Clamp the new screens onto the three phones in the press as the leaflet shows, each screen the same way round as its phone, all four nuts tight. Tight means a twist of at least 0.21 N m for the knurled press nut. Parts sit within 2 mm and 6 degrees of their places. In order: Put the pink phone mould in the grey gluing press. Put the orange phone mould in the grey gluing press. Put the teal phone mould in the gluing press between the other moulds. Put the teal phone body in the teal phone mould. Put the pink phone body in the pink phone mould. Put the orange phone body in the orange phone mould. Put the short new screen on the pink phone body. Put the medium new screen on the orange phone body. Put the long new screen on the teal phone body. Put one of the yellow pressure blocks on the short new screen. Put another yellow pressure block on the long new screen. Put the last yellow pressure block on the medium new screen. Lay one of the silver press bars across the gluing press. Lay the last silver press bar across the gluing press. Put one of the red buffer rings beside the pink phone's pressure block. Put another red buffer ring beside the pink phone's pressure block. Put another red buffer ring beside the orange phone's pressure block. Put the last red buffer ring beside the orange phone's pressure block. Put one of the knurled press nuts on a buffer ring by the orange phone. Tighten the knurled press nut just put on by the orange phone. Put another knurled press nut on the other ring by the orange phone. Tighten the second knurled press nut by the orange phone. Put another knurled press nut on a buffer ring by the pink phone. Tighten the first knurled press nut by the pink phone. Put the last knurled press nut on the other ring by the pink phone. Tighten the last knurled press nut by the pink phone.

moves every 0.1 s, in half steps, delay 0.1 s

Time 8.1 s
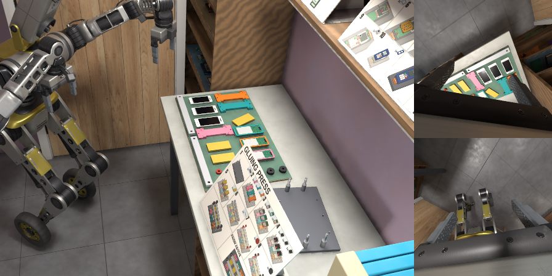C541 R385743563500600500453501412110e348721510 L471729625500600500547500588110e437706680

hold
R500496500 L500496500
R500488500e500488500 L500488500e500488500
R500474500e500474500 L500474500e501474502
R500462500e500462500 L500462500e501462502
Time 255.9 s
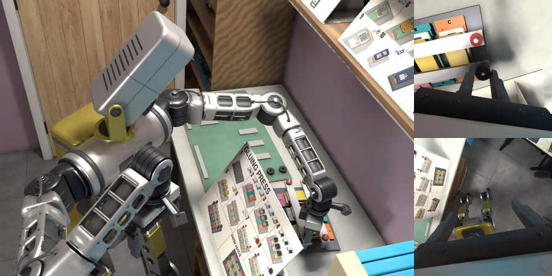C541 R483702394500600500441500420110e439681348 L596787461500600500460500408029e560706518

L501500498500602500500
L501500498500602500500
L501500498500600500500e501496498
L501498498500600500500
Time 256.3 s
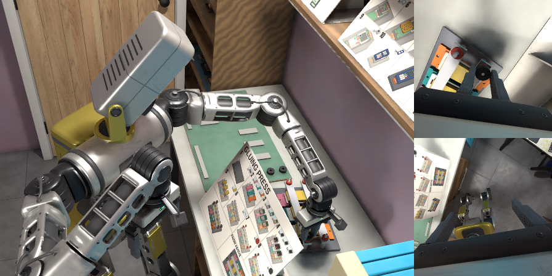C541 R483702394500600500441500420110e439681348 L596787461500600500408500460029e560706518

L499498497500602500500
L499498497500602500500
L499498497500580500500
L499498497499540502500
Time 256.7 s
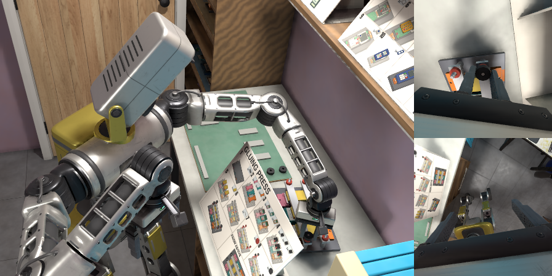C541 R483702394500600500441500420110e439681348 L596787461500600500406500534029e560706518

hold
hold
hold
L499498497500454500510
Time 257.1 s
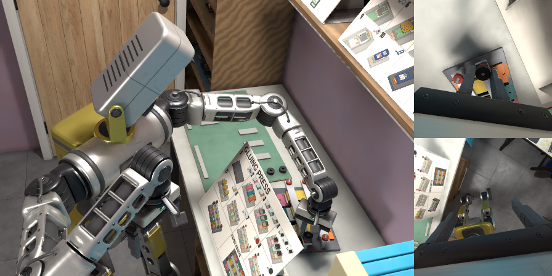C541 R483702394500600500441500420110e439681348 L596787461500600500413500549029e560707518

L499498497500406500507
L499500497500388500500e501494496
L499502502500388500500
L502500501500386500500
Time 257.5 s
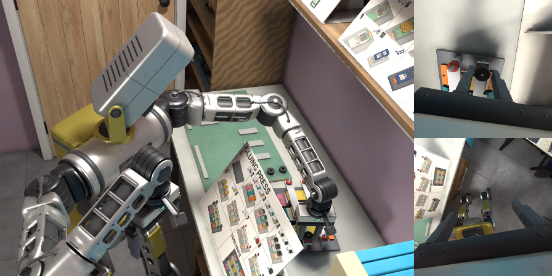C541 R483703394500600500440500420110e439681348 L596787460500600500401500487036e560706517

L501500503500386500500
L499500502500388500500
L500500500500388500500
L500500500500388500500e502492494
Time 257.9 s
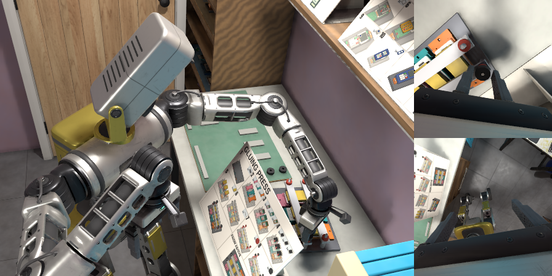C541 R483702394500600500441501420110e439681348 L596787460500600500443500418036e560706518

L500500500500388500500
L500500500500388500500
L500500500500386500500
L500500500500386500500
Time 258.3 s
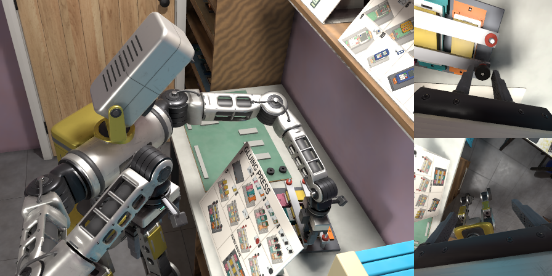C541 R483703394500600500441501420110e439681348 L596787460500600500523500403036e560705517

L500500500500388500500
L500500500500388500500
L500500500502388501500
L500500500502388501500e499492496
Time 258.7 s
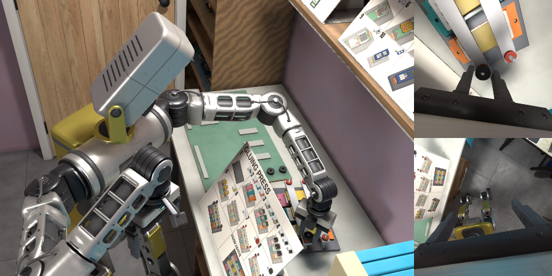C541 R483702394500600500441500420110e439681348 L596787460500600500588500452036e560705517

L500500500500394500500
L500500500500434500500
L500502500500476500500
hold
